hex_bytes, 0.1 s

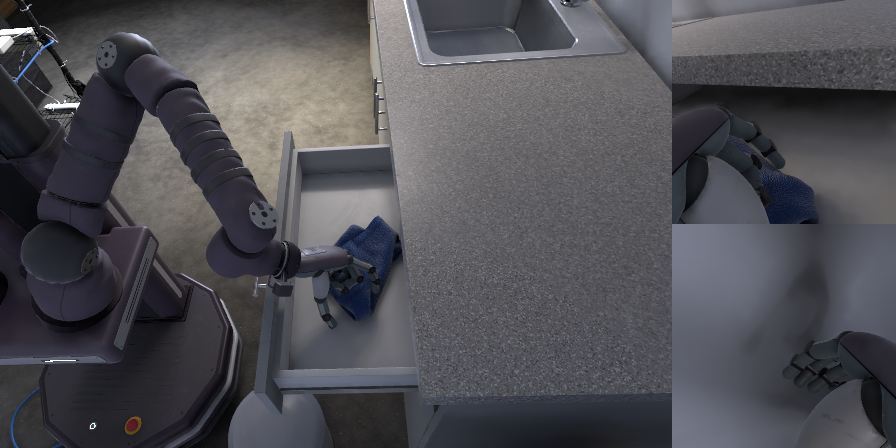R -791 333 90, 95 9 -29, -30 41 -86, 114, tips 15 -24 137, 21 109 141, 4 109 141, -13 110 136, -28 111 118. L -17 687 338, 38 87 -32, -79 13 -60, 58, tips 15 8 140, 15 -94 141, 7 -35 80, -9 -33 69, -22 -32 62. Camera 1489, -6 79 61, 100 7 0

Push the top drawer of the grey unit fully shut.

800800800800800800000800800800800800800800800800800800800800800800800800800800800800787800800800800800800800800800800800800800800800
